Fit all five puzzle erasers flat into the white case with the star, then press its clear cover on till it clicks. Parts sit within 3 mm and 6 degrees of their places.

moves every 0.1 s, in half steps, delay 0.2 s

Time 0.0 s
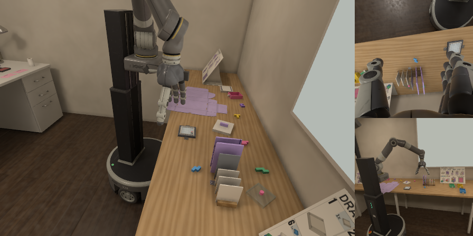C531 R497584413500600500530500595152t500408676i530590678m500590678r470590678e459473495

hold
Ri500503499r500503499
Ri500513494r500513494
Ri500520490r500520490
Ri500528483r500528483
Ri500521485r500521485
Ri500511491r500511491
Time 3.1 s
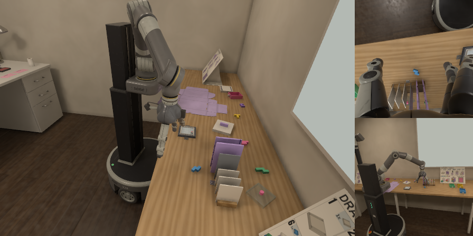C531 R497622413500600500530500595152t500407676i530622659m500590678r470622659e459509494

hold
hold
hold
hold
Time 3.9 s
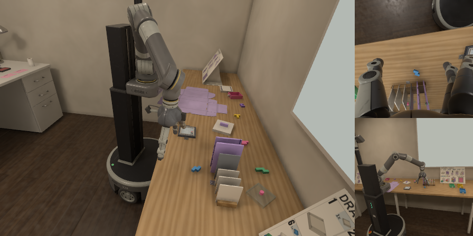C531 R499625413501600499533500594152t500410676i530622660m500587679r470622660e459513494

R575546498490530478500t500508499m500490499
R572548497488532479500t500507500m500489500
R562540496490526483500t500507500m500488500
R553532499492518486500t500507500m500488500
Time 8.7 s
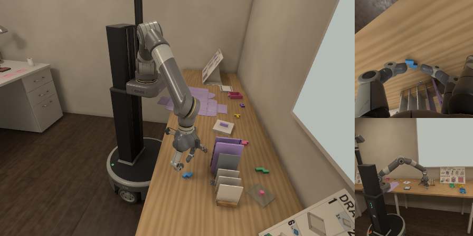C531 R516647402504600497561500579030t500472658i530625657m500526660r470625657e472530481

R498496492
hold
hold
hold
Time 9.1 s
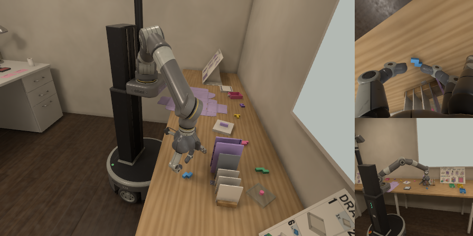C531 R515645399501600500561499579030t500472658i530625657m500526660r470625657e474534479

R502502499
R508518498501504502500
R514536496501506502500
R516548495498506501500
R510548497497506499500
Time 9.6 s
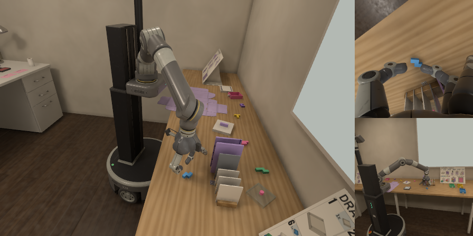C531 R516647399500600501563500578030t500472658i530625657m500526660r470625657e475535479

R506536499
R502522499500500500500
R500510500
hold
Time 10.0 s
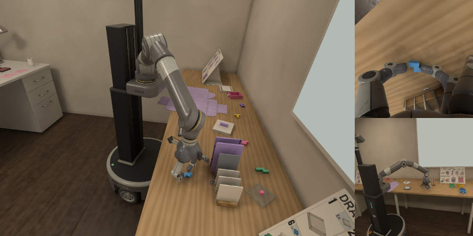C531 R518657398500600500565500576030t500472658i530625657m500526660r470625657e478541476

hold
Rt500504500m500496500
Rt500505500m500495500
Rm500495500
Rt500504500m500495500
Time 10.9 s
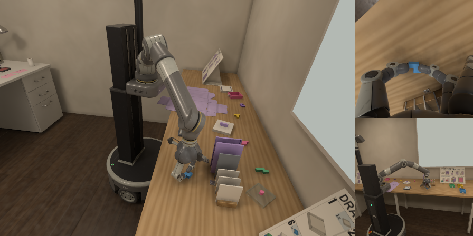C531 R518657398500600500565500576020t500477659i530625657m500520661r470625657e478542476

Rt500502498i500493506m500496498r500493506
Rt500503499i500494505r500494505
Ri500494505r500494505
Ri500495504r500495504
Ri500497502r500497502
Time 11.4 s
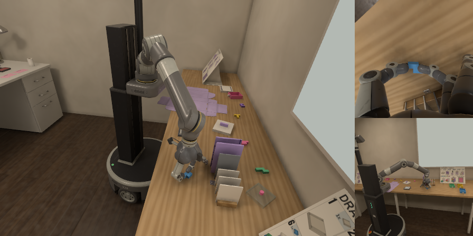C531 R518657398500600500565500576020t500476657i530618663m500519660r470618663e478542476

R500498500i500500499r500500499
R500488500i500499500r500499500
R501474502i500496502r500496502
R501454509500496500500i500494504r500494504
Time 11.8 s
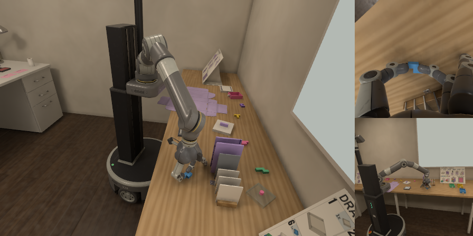C531 R518657398500600500565500576020t500476658i530613666m500519660r470613666e478542476

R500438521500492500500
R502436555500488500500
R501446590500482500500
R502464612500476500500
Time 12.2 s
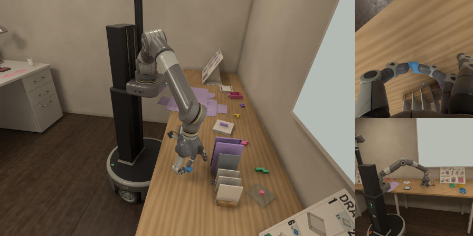C531 R518648400500600500563500578020t500476658i530609669m500519660r470609669e477535479

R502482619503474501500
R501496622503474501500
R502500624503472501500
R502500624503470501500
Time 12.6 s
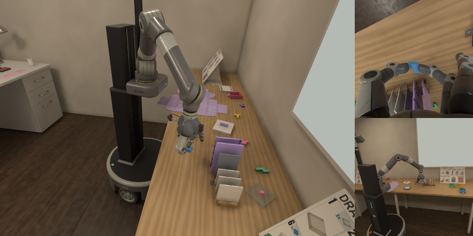C531 R519639426500600499547501588020t500476658i530608669m500519660r470608669e472513496

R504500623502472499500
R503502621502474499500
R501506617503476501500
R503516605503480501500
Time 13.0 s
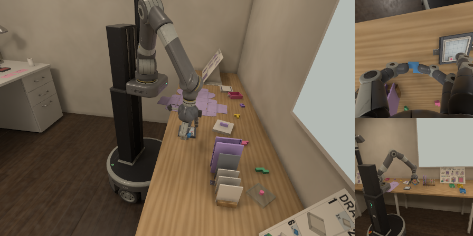C531 R520640450500600499529501596020t500476658i530608669m500519660r470608669e470505507

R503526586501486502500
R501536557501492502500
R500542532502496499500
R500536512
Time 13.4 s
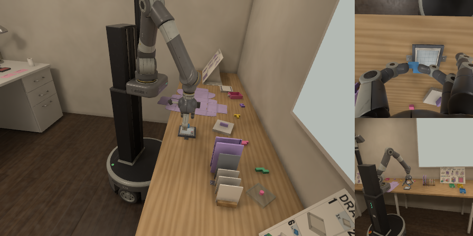C531 R520643473500600499514501599020t500476658i530608669m500519660r470608669e471500516

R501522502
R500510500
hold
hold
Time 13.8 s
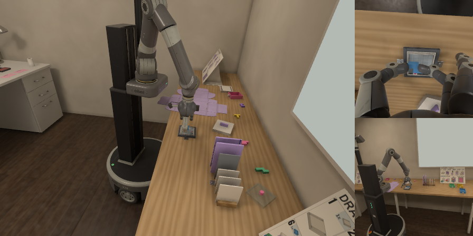C531 R520651478500600500512500599020t500476658i530608669m500519660r470608669e473502513

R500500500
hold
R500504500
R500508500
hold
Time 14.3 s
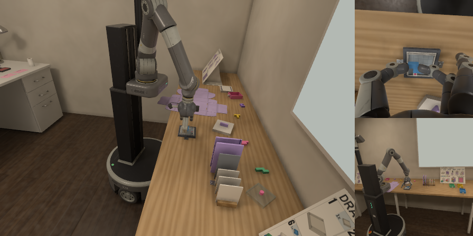C531 R520651478500600500512500599020t500476658i530608669m500519660r470608669e473502513

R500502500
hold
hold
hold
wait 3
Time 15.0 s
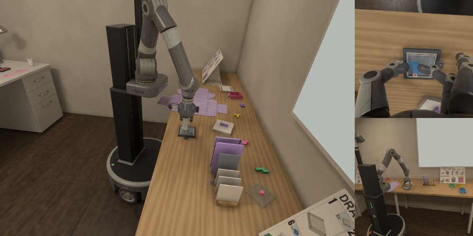C531 R520652478500600500512500599020t500476658i530608669m500519660r470608669e474502512

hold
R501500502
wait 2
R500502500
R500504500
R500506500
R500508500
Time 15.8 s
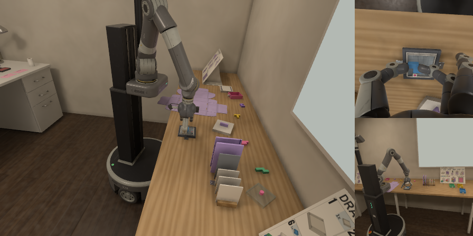C531 R520652478500600500512500599020t500476658i530608669m500519660r470608669e474503512

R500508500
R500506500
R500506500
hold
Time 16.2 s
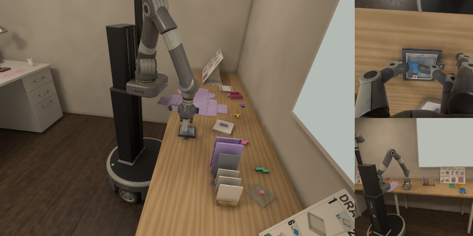C531 R520654478500600500512500599020t500476658i530608669m500519660r470608669e475503511

hold
R500500500
hold
Rt500502500m500497499
Rt500501500m500499500
Rt500499500m500501500
Rt500497500m500502500
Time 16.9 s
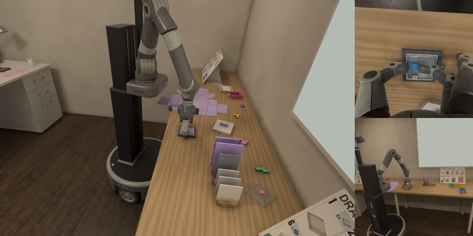C531 R520655478500600500512500599020t500476658i530608669m500519660r470608669e475504510

Rm500503500
Rt500499500i500507495m500503500r500507495
Ri500512492r500512492
Ri500513491r500513491
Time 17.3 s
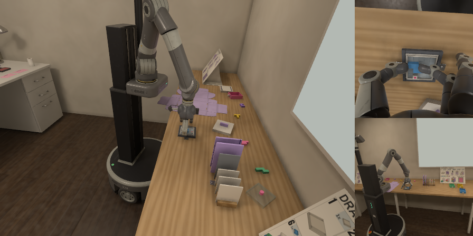C531 R520655478500600500512500599023t500475658i530608669m500521660r470608669e475504510

Ri500509493r500509493
Ri500505496r500505496
Ri500503497r500503497
hold
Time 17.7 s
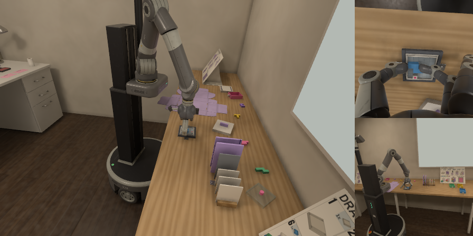C531 R520655478500600500512500599025t500474658i530622660m500523660r470622660e475504510

hold
R500488500t500492500m500508500
R503472501t500491500m500510500
R515450510
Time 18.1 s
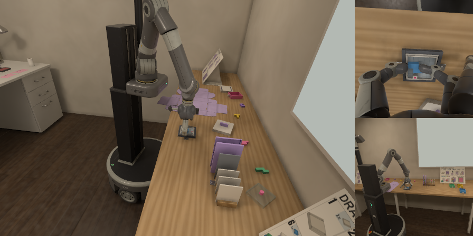C531 R520655478500600500512500599025t500475658i530624657m500523660r470624657e475504510

R533438520501498502500m500504500
R564446539
R593464557500498500500
R608482567
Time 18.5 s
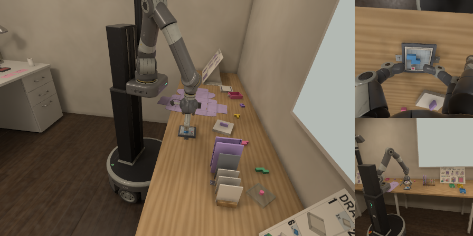C531 R526643481500600500511500599043t500466658i530624657m500532660r470624657e474499519

R611492568500498500500
R613498567502496499500
R612500567502496499500
R611502568500496500500
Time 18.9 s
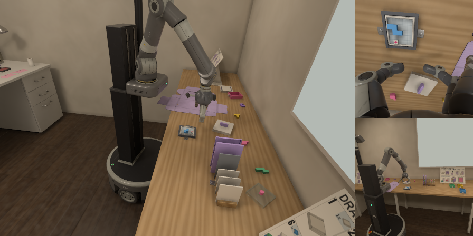C531 R547640493500600500510501599043t500466658i530624657m500532660r470624657e483500521

R611500568500496500500
R611500568499496498500
R611500568501496497500
R611500568
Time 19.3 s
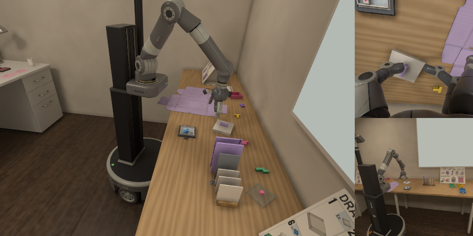C531 R572640508499600500507500600043t500466658i530624657m500532660r470624657e498507521

R607500565499498498500
R598502561499496498500e565548516
R588502553
R569510539
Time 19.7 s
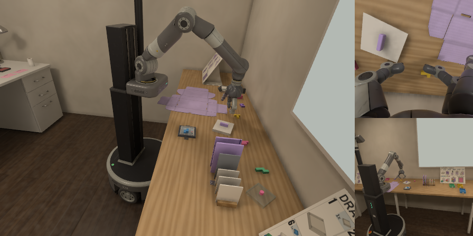C531 R597640523499600500505500600043t500466658i530624657m500532660r470624657e515516524

R550520531
R526524517
R509520504
R499510498
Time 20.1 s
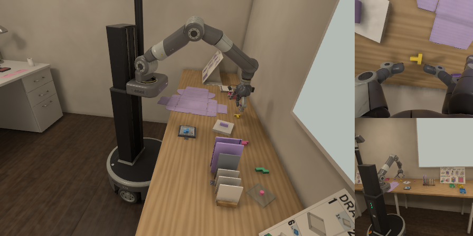C531 R613642532499600500504500600043t500466658i530625657m500532660r470625657e526526527

hold
R500500500
hold
hold
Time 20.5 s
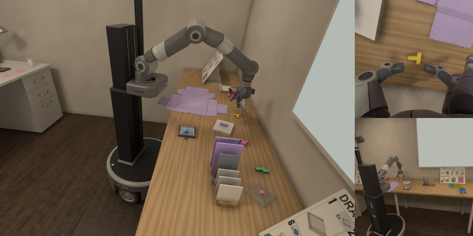C531 R614645533500600500504500600043t500466658i530625657m500532660r470625657e528528527

hold
R498502501
R499518503
R501536506500502500500
R501548506500504500500
R500548504
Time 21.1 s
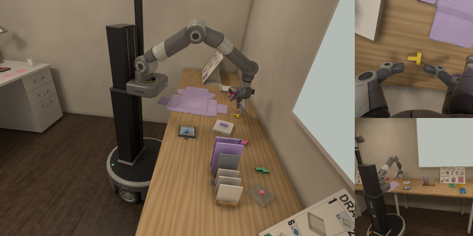C531 R614647533500600500504500600043t500466658i530625657m500532660r470625657e528529527

R499534503
R500520500
R499508498
hold
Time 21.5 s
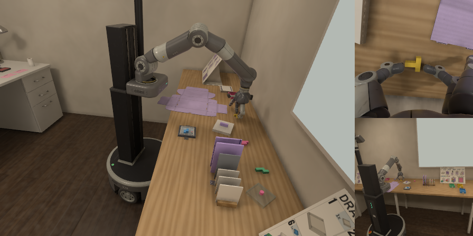C531 R614656534500600500506500600043t500466658i530625657m500532660r470625657e531533527

R500500500
hold
Rt500501500m500496500
Rt500502500m500495500
Rt500504500m500495500
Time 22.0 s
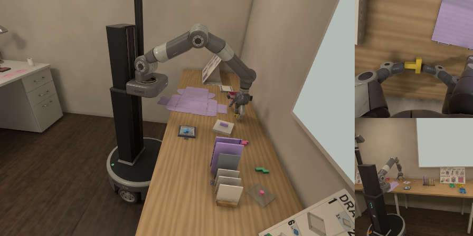C531 R614657534500600500506500600043t500466658i530625657m500532660r470625657e532534527

Rt500506500m500495500
Rm500495500
Rt500504500m500495500
Rt500500499i500499501m500497498r500499501
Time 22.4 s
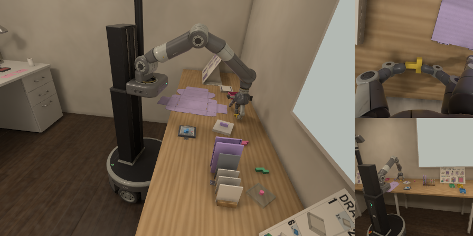C531 R614657534500600500506500600034t500469658i530625657m500527660r470625657e532534527

Rt500501499i500493506m500496498r500493506
Rt500502499m500495498
Rt500503499i500492506r500492506
Ri500492506r500492506
Ri500493505r500492505
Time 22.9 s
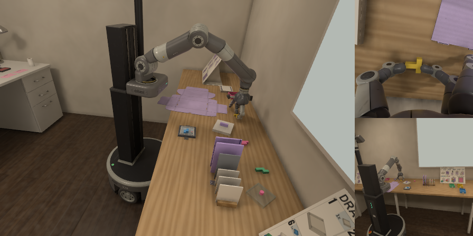C531 R614657534500600500506500600033t500469658i530620661m500526660r470620661e532534527

Ri500493505r500493505
R500498500
R500488500
R499476498500504500500
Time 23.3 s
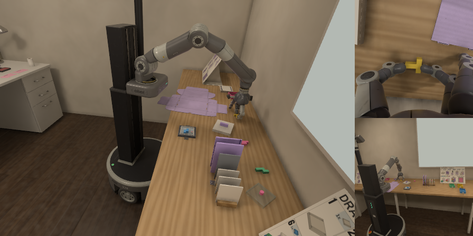C531 R614657534500600500506500600033t500469658i530610668m500525660r470610668e532534527

R495456496500512500500
R485440490500524500500
R464440477500542500500
R443448461501558502500
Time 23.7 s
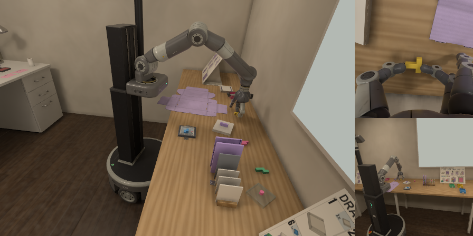C531 R614652534500600500510500600033t500469658i530609669m500525660r470608669e530531528

R432464454501568502500
R428480452500572500500
R429492453500574500500
R431498452501574502500
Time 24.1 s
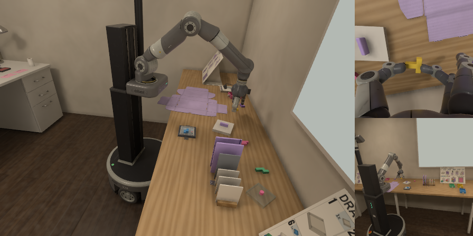C531 R602641526500600500549500587033t500469658i530609669m500525660r470608669e519518528

R432500454501576502500
R435500455501578502500
R436498456501578502500
R437500458499576503500
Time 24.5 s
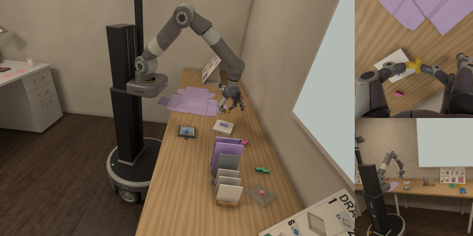C531 R587640516501600500589499545033t500469658i530609669m500525660r470608669e509510530

R437500458499576503500
R437500458500578500500
R437500458500578500500
R437500458498576501500
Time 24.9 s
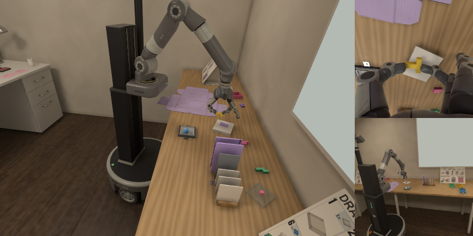C531 R572640507500600500599500487033t500469658i530609669m500525660r470608669e503505532

R436498456498576501500
R433498456501576502500
R431500452501576502500
R431502452500574500500
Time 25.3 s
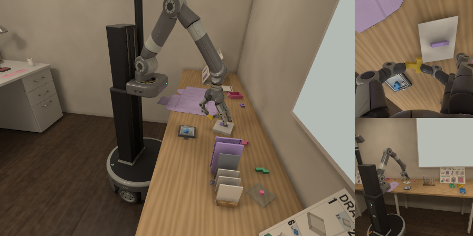C531 R558640497500600500574500433033t500469658i530609669m500525660r470608669e497501534

R428502452498570501500
R425506451498566501500
R432514454500558500500
R440522461500546500500
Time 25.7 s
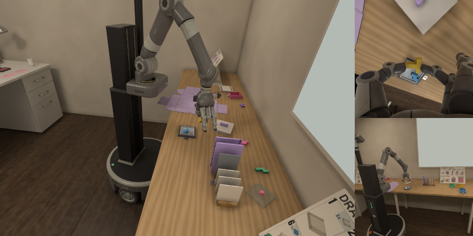C531 R542640487500600500525500403033t500469658i530609669m500525660r470608669e493499534

R458532471499528503500
R477540484498512501500
R491534492500504500500
R496522498
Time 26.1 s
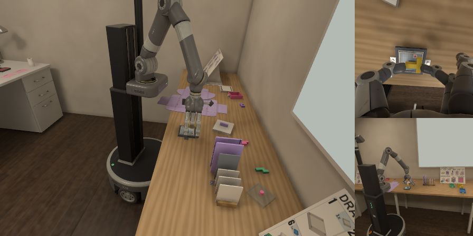C531 R529645479500600500490500401033t500469658i530609669m500525660r470608669e492500530

R500510500
hold
hold
hold
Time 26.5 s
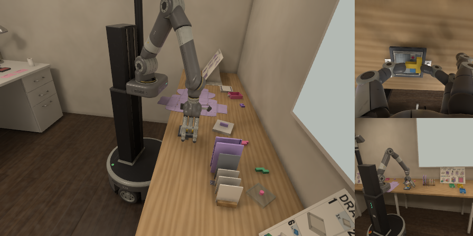C531 R527650477500600501488501401033t500469658i530609669m500525660r470608669e495502527

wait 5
R500502500
R501504502
hold
R500504500
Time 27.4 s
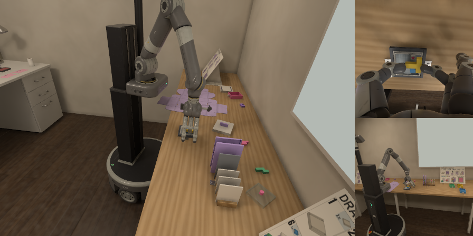C531 R528651478500600500488500401033t500469658i530609669m500525660r470608669e495502527

R500506500
R500508500
R498508501
R499508503
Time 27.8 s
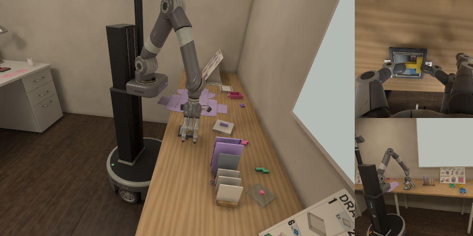C531 R528652478500600500488500401033t500469658i530609669m500525660r470608669e496503526

R499506503
R500508500
R500508500
R500508500
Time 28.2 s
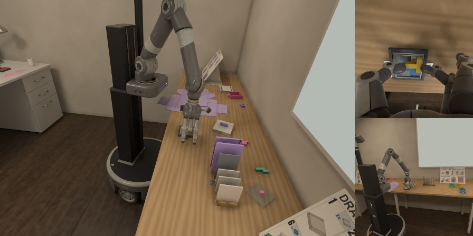C531 R527653478500600500488500401033t500469658i530609669m500525660r470608669e496504526

hold
hold
hold
Rm500497499
Rt500501500m500499500
